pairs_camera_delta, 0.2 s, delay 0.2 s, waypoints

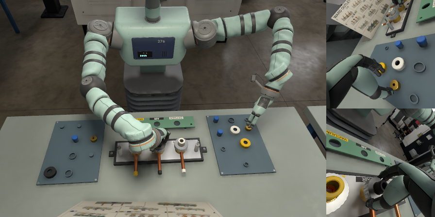R -16 135 834, -1 66 75, 63 -58 52, 49, tips 13 8 105, 20 69 105, 6 69 106. L 360 48 906, -3 66 75, 51 -64 58, 38, tips 13 -14 105, 20 -65 106, 6 -64 105. Base. Camera 771, 2 -66 -75

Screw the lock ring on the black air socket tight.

R: position x=+0 y=-1 z=+0 rotation rx=+0.1 ry=+2.1 rz=+3.7 grip=-17 thumb thumb_x=+0 thumb_y=+15 thumb_z=-1 index index_x=-1 index_y=-6 index_z=+0 middle middle_x=+0 middle_y=-6 middle_z=-1 | L: position x=+0 y=+0 z=+0 rotation rx=-0.2 ry=+0.2 rz=+0.0 thumb thumb_x=+0 thumb_y=+0 thumb_z=+0 index index_x=+0 index_y=+0 index_z=-1 middle middle_x=+0 middle_y=+0 middle_z=+0 | base forward=+0 left=+1 turn_left=+0.0
